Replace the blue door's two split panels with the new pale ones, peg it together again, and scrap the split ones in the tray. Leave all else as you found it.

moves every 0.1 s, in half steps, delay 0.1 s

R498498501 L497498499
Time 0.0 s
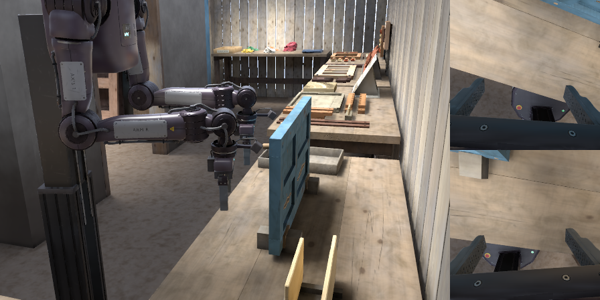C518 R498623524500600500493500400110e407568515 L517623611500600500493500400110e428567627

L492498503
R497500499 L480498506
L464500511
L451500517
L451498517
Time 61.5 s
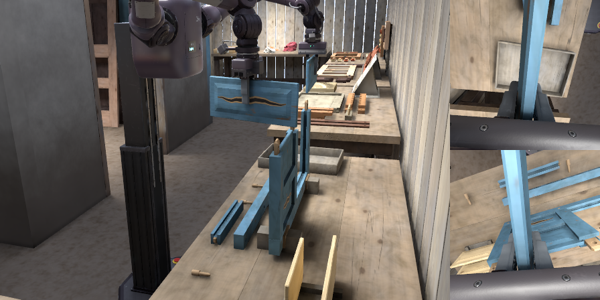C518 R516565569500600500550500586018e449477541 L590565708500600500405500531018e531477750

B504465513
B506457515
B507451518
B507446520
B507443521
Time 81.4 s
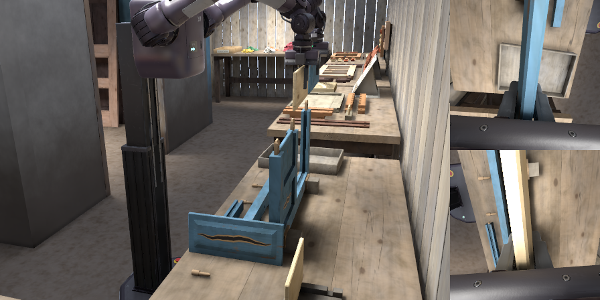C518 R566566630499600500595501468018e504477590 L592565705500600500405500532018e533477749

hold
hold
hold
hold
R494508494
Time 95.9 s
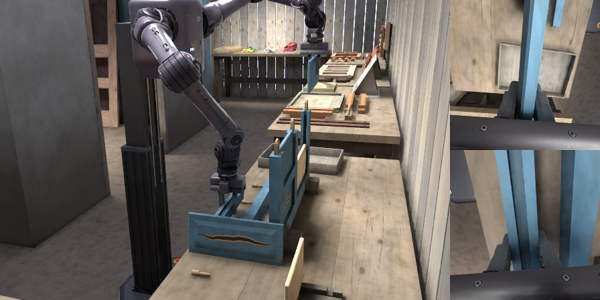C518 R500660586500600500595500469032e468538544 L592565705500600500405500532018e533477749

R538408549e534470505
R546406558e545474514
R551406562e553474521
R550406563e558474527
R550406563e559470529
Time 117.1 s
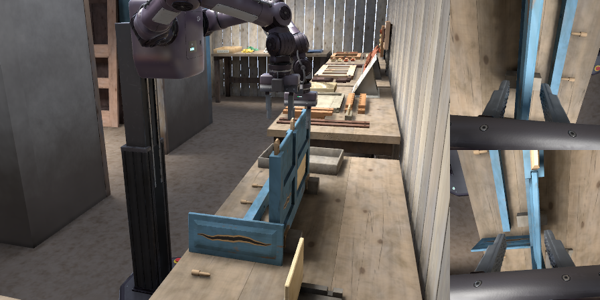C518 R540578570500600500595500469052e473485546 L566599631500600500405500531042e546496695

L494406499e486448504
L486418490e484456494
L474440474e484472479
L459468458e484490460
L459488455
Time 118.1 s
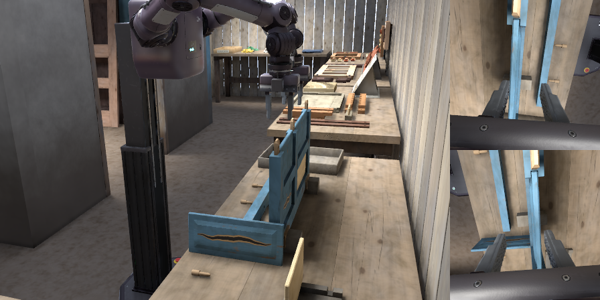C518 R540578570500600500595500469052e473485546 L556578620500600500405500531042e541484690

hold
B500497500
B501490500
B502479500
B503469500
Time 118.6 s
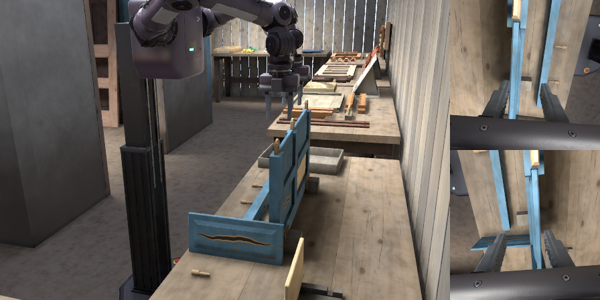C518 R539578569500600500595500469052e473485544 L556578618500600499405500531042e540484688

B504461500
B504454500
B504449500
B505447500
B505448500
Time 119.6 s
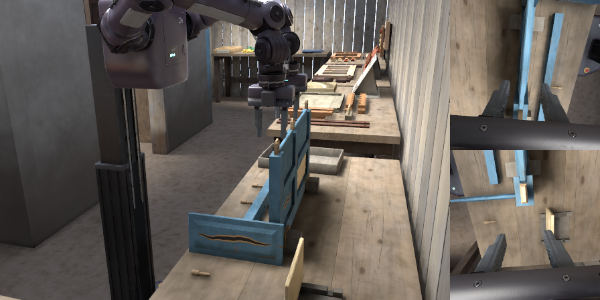C518 R528578519500600500595500469052e462485496 L545578568500600500405500531042e529484640

B501486500
hold
hold
hold
hold
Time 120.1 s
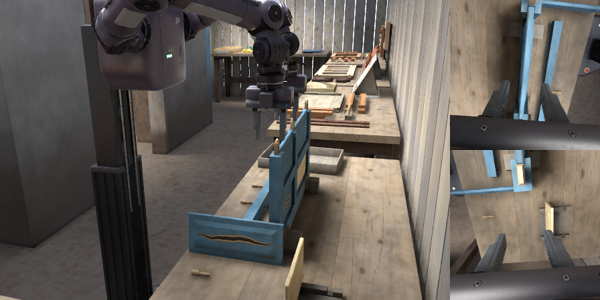C518 R527578515500600500595500469052e461485489 L544578564500600500405500531042e528484634

hold
hold
hold
hold
hold
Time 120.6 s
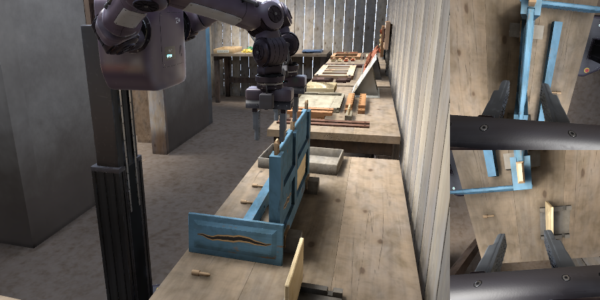C518 R527578514500600500595500469052e460485489 L543578563500600500405500531042e527484633

hold
L498512504
L497530502
L497552502
L499568506
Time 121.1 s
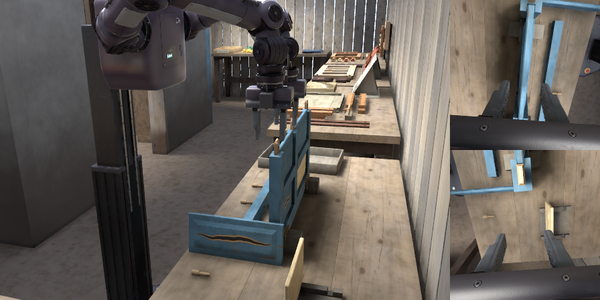C518 R527578514500600500595500469052e460485489 L543581563500600500405500531042e528486633

L499576506
L499576506
L498576504
L498572504e499542479
L498556501
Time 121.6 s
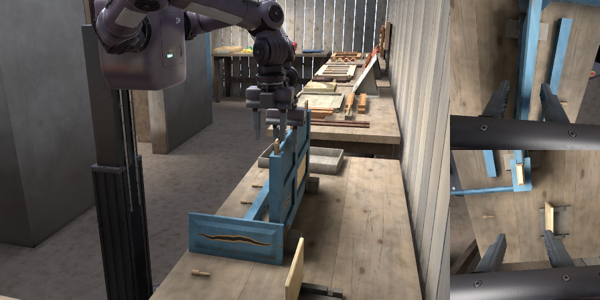C518 R527578514500600500595500469052e460485489 L543604564499600500405499531042e530498630

L498534501
L498516504
hold
L498498504
L498498504500500500460
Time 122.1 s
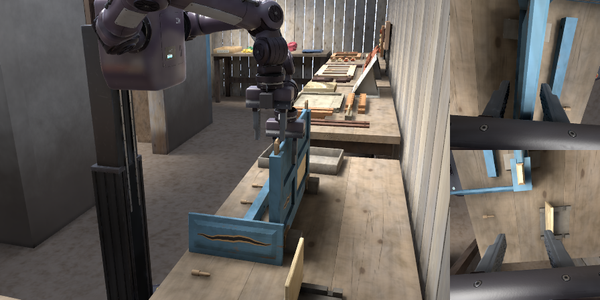C518 R527578514500600500595500469052e460485489 L543611564500600500405500531042e530503628

L498498501500500500460
L498498501500500500460
hold
L498500504499500498460
hold
L498498504500500500500
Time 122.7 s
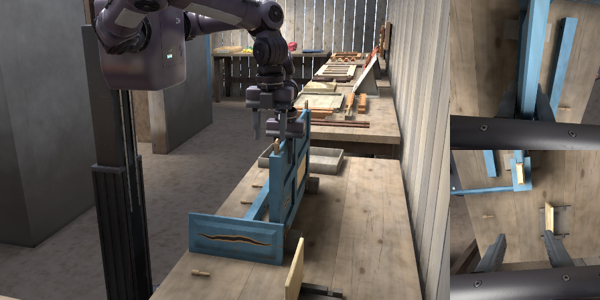C518 R527578514500600500595500469052e460485489 L543611563500600500405500531019e530503628

hold
hold
hold
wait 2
L498486504
L498472504
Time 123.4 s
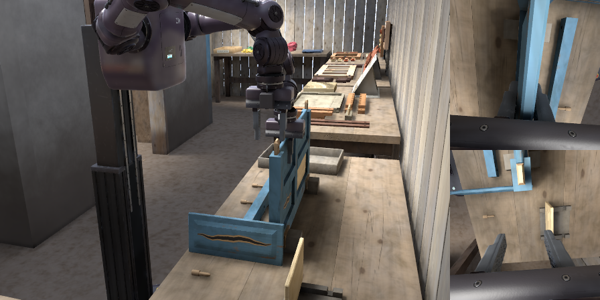C518 R527578514500600500595500469052e460485489 L543611563500600500405500531018e530503628

L499456503
L499444503
R497498502 L498432504
L498420504
L498416504e490450506
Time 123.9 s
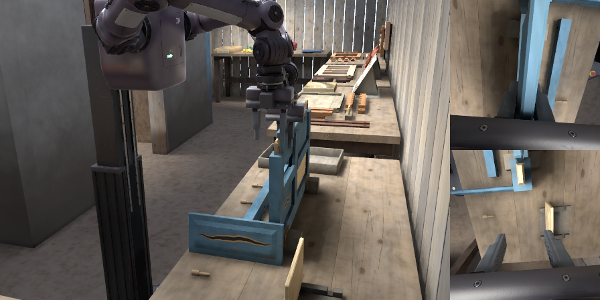C518 R527578514500600500595500469052e460485489 L543596564500600500405500531018e530496631

L498416504
L498412501
R499498506 L498410504
R502498515 L499412510
R507498529 L503424519
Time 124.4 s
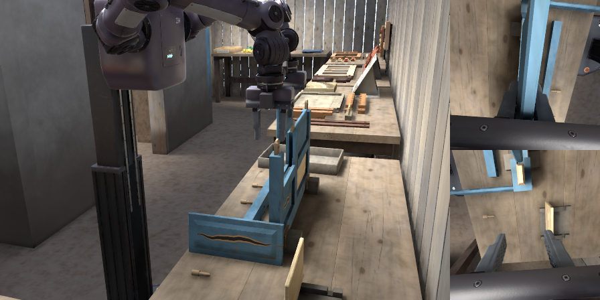C518 R527578514500600500595500469052e460485489 L543573564500600500405500531018e527483634

R514498552 L512450545e494466532
R523498573 L522476571e497466552
R531498597 L531492597e501474573
R535500611 L534498613e505488587
R537500614 L536500619e505496589
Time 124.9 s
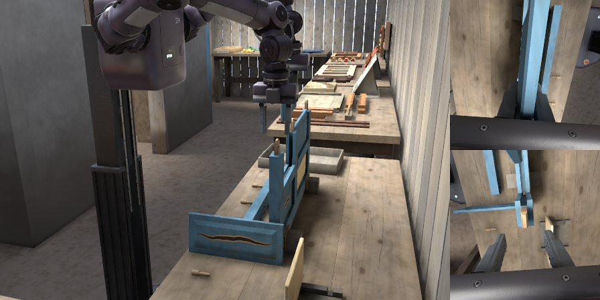C518 R533578533500600500595500469052e470485496 L549564581500600500405500532018e526473648

R533502612 L536500617e498500587
R529510602 L535498615e495508586
R525522588 L533498614
R520542565 L535498615
R514562544 L534500613
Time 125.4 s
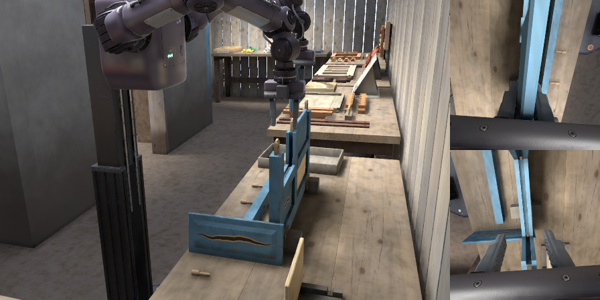C518 R542581559500600500595500469052e487487514 L559564610500600499405500532018e525474675

R505582523 L534500613
R500598507e523554521 L535498611e478508554
R496604498e519556519 L530496599e479504542
R495600496 L526496585e484506531
R496586498 L518498562
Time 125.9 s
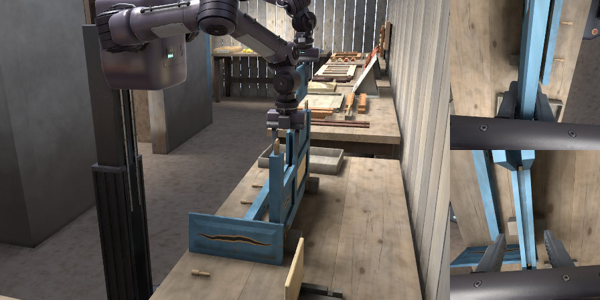C518 R544608565499600500595500469052e495500521 L570565644500600499405500532018e518476694

R498572497 L509496537
R498562497 L502496515
R496556498
R496542498
R496528498
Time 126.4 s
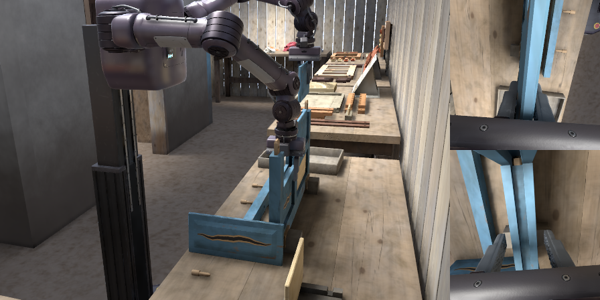C518 R544625565500600500595500469052e497513525 L572565651500600500405500532018e516478698

R497514499
hold
hold
hold
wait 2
L495496496
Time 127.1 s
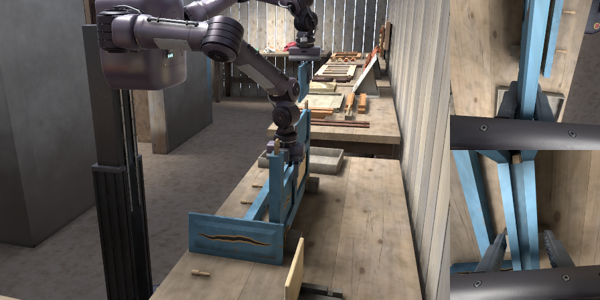C518 R544629565500600500595500469052e497516526 L572565651500600500405500531018e516478698

R498498497 L494496494
R497498495 L494496494
hold
hold
R497498499 L496496498
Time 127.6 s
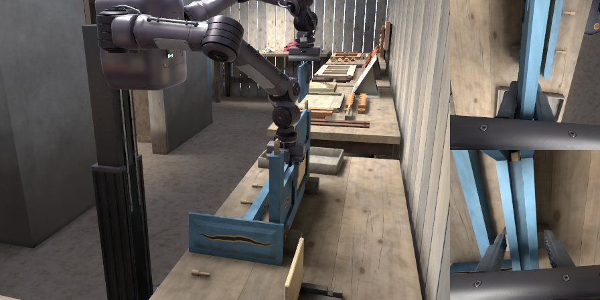C518 R544629565500600500595500469052e497516526 L572565650500600500405500531018e516478698

R497498499500500500460
R497498499500500500460
R497498499500500500460
hold
hold
R496498498500500500460
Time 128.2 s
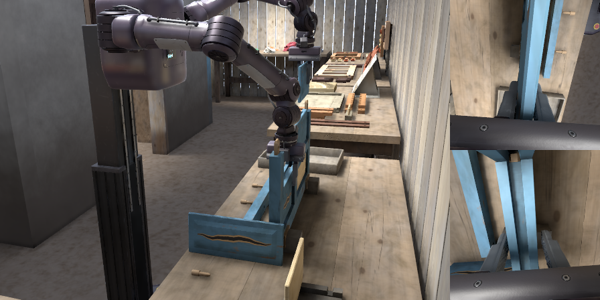C518 R544629565500600500595500469044e497516526 L572565650500600500405500531018e516478698

R498498497499500498490
R497498499499500498490
R497498499500500500490
R497490499
R496478498
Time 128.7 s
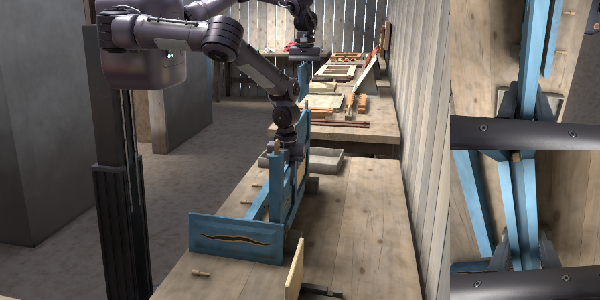C518 R544629565500600500595500469032e497516526 L572565650500600500405500531018e516478698

R496462498e501476497
R497452499e501470497
R497446499e498468494 Le505500492
R497442499e496468490
R496438498e496466493
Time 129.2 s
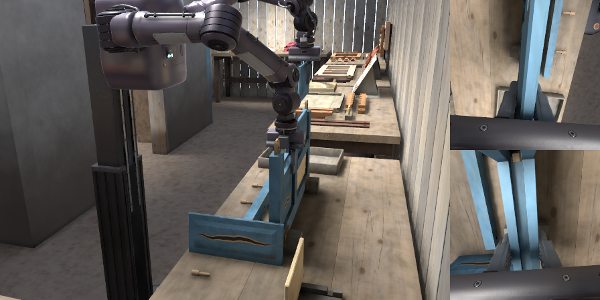C518 R544619565500600500595500469032e496509524 L572565650500600500405500531018e516478698

R496440498500500500500e496464498
R497440499e495470496
R497440499e494474494
R496440498e494468499
R496440498
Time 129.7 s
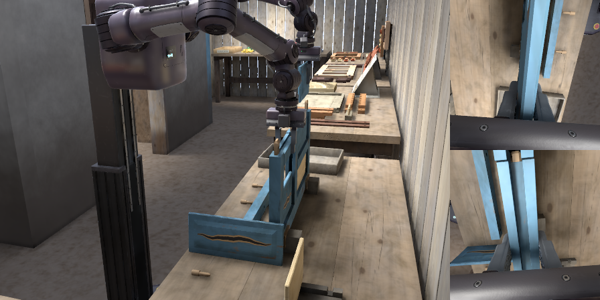C518 R544603565500600500595500469032e494500520 L572565650500600500405500531018e516477698

R497430499
R497416499
R491418501
R481428503
R460452511e486472492
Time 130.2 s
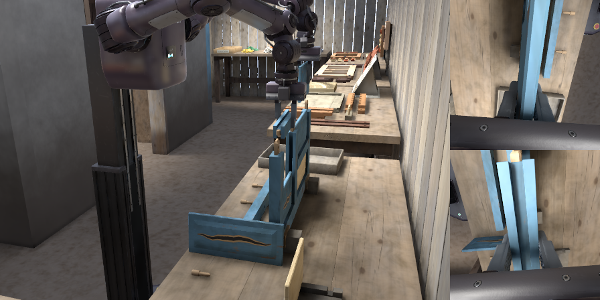C518 R543581565500600500595500469032e491489518 L572565650500600500405500531018e516477698

R436480519e484476489
R416506525e484480489
R408522527e491494489
R410546526e502520489
R415572526e514538496
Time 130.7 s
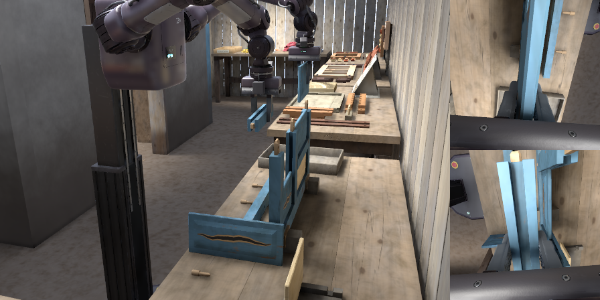C518 R524581572501600500595499469032e486483514 L572565650500600500405500531018e516477698

R421588524e521552503
R425594524e525568506
R431598522
R441600519
R451606512
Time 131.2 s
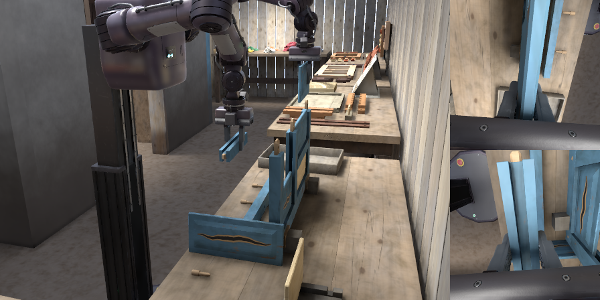C518 R504607578500600500595500469032e491498515 L572565650500600500405500531018e516477698

R463610509e517576523
R477614505e513572527
R489618502
R497618499e489600512
R499620498e472614501
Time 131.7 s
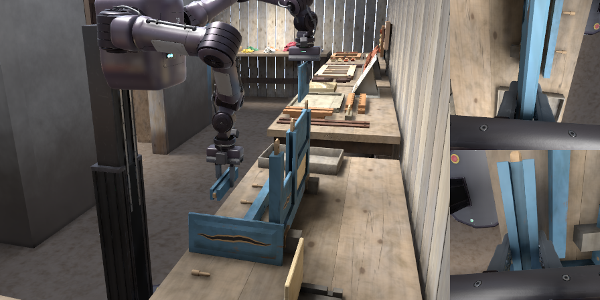C518 R498639581500600500595500469032e495520523 L572565650500600500405500531018e516477698

R496614498e466606503
R496602498e462594508
R498580497e469570510
R498558497
R500542500
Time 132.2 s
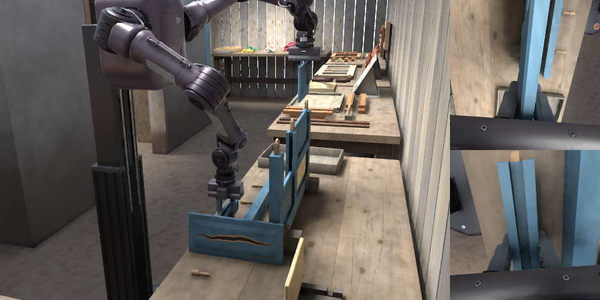C518 R498667580500600500595500469032e487546525 L572565650500600500405500531018e516477698

R500532500502500499520e483530506
R497518499e483524499
Re493510500
hold
R497500499500500500500
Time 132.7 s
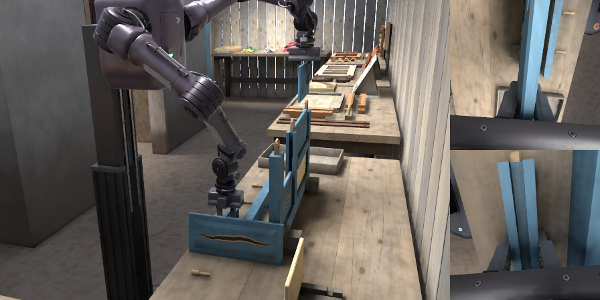C518 R498673580500600500595500469033e483553526 L572565650500600500405500531018e516477698

hold
hold
hold
R499486498
R499468498
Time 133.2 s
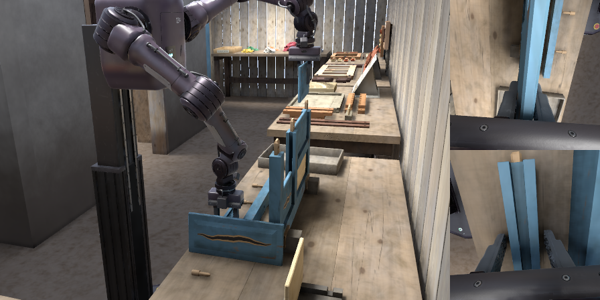C518 R498673580500600500595500469052e483553526 L572565650500600500405500531018e517477698

R499444498
R502424499500500500490
R511412498
R521406496e518448477
R540404491e520444483
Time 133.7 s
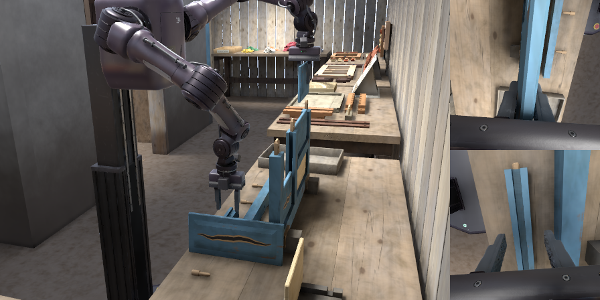C518 R500654580500600500595500469052e485545520 L572565650500600500405500531018e516477698

R557400490e520440487
R566402489500502500500e519440493
R570406486e517442496
R572426483
R576450478
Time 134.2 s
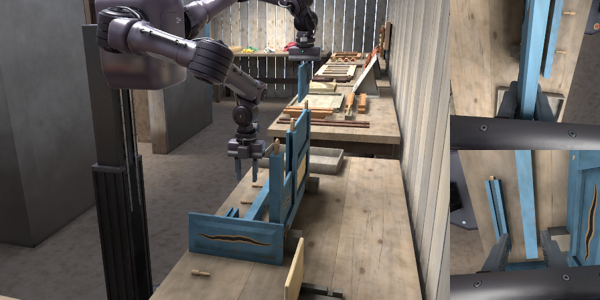C518 R517628577500600500595500468042e490529516 L572565650500600500405500531018e516477698

R581470475
R584484472
R579494471
R569504475
R548522482
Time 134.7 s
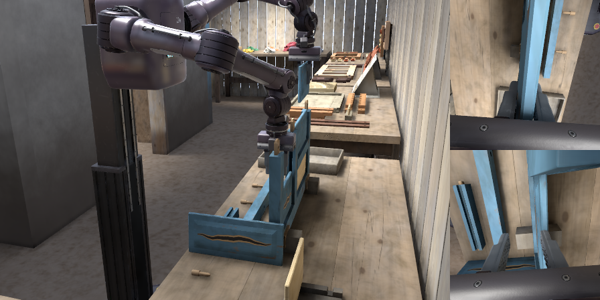C518 R540623570500600500595500468042e493523520 L572565650500600500405500531018e516477698

R521540489
R507552496
R499560498e504530528
R497564499
R497560499
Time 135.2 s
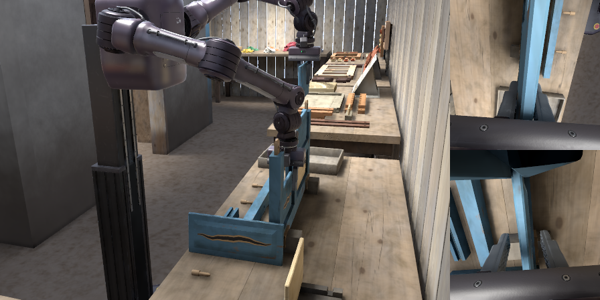C518 R545636568500600500595500468042e495529527 L572565650500600500405500531018e516477698

R497546499
R496532498501500497460
R496516498499500498460
R496504498500500500460
hold
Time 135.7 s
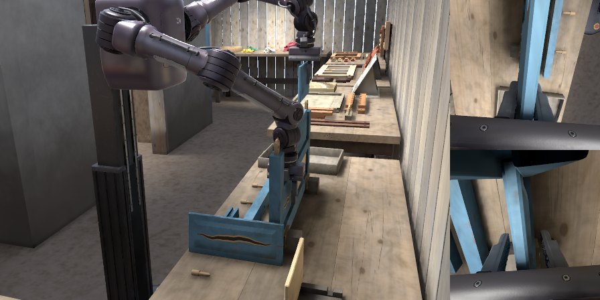C518 R545646568500600500595500468042e494535531 L572565650500600500405500531018e516477698

hold
R496498500500500500467
hold
R497498499
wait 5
R497496499
R497486499
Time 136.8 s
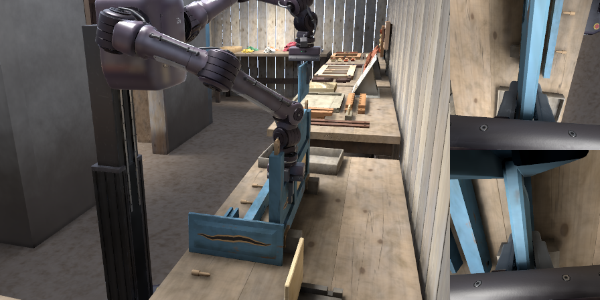C518 R545646568500600500595500468018e494536531 L572565650500600500405500531018e516477698

R497472499
R496458498
R496448498
R496436498
R496422498e505456482
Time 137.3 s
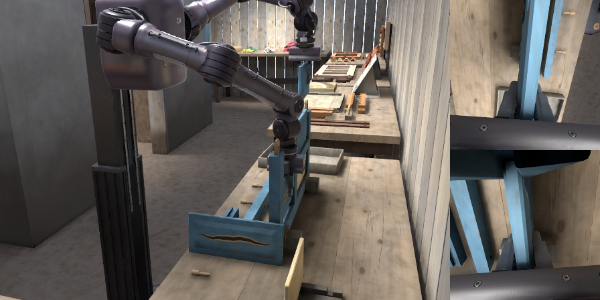C518 R545638568500600500595500468018e495531528 L572565650500600500405500531018e516477698

R496418498e504452483
R496420498
R497420499
R497420499e503450493
R497420499e504434500
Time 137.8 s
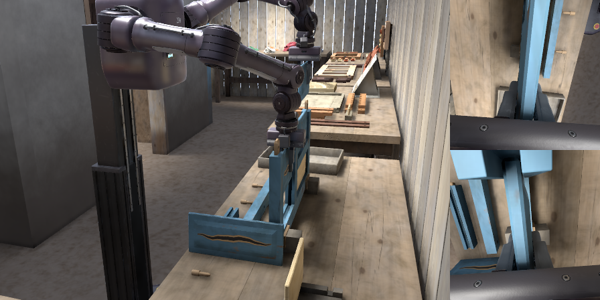C518 R545617568500600500595500468018e495520521 L572565650500600500405500531018e516477698

R496420498e502426503
R496418498e499420506
R494418499e495434503
R497418499e493444504
R496422498e491440508
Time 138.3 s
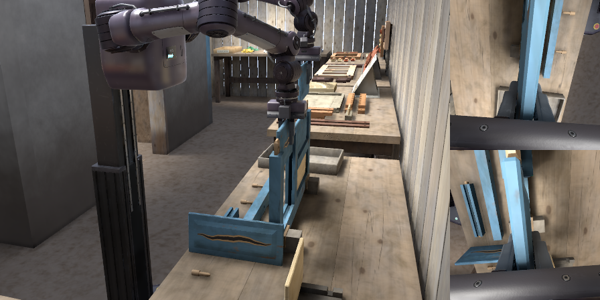C518 R545598568500600500595500468018e494500520 L572565650500600500405500531018e516477698

R496416498e487430513
R494412499e484430515
R496412500e484440515
R495418496500498500500e479440516
R486440483500488500500e478454502
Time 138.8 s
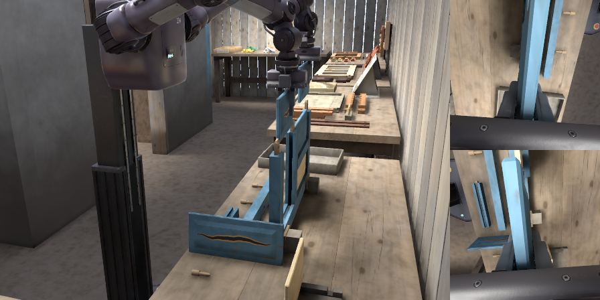C518 R545573568500600500595500468018e489482522 L572565650500600500405500531018e516477698

R476464466500474500500e475470483
R463484445500460500500e466480462
R454494427500448500500e456484450
R446498418500440500500e448484445
R442498416500436500500e446492442
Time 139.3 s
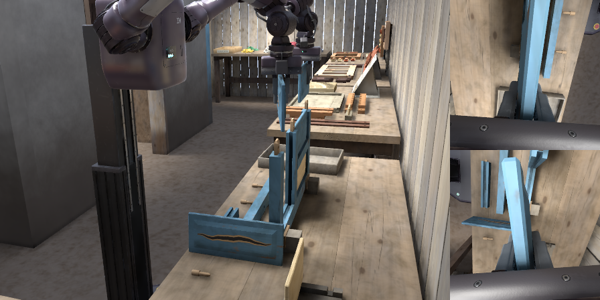C518 R539564560500600500600500492018e479473513 L572565650500600500405500531018e516477698

R443498418500436500500
R443498418498436501500
R445498417497434499500
R444498415499434498500
R444498415500436500500
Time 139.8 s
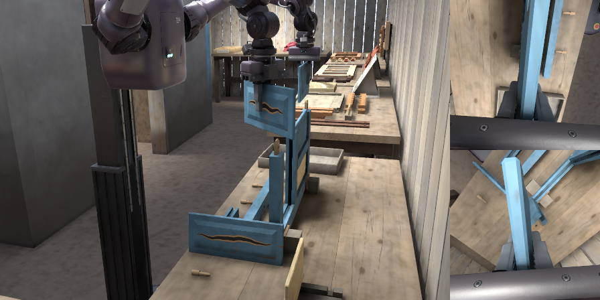C518 R523564534500600500583500556018e461471497 L572565650500600500405500531018e516477698

R443498418498436501500
R446506426498440501500
R451520439500450500500e452532469
R461550461499466498500e472550468
R469580482497482499500e498560471
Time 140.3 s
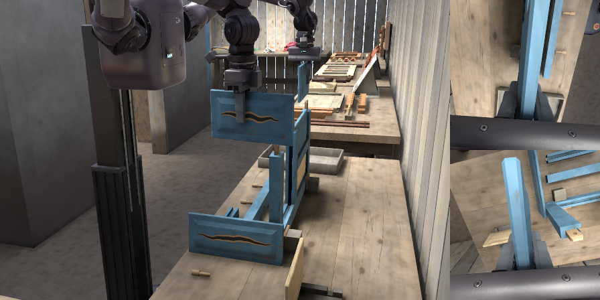C518 R509566513500600501540499592018e442475487 L572565650500600500405500531018e516478698

R475602497498492501500e512568474
R478612507e515578476
R475616509e514580481
R475612509e513580487
R478600507501500497500e509576492
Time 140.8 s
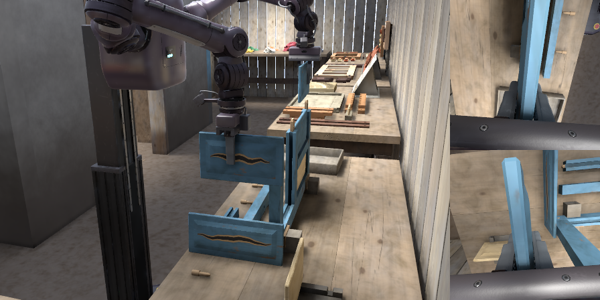C518 R502595512499600500531500595018e443495480 L572565650500600500405500531018e516477698

R481584507e507558496
R487558506e513536501
R493534504e514518503
R497512502e508508502
R497500502
